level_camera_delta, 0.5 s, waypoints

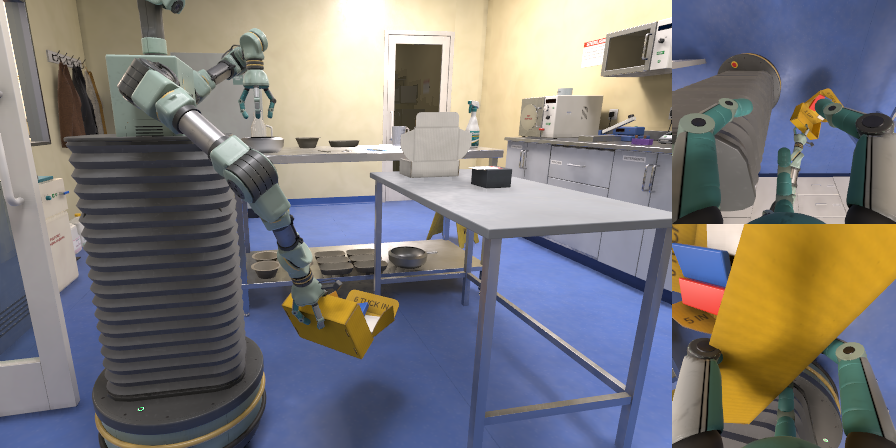R -63 569 1094, 21 93 30, -54 37 -76, 46, tips 0 -37 147, 22 18 147, -22 17 146. L -278 -21 1500, 0 100 0, 77 0 64, 79, tips 0 48 146, 41 -24 146, -41 -23 147. Base. Camera 1071, 0 25 97, 100 1 0

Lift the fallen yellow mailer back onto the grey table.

R500441500502500499496t500502499i499496499m499496500 L500443499500500500501t500499500i500500500m500500500 B500500500
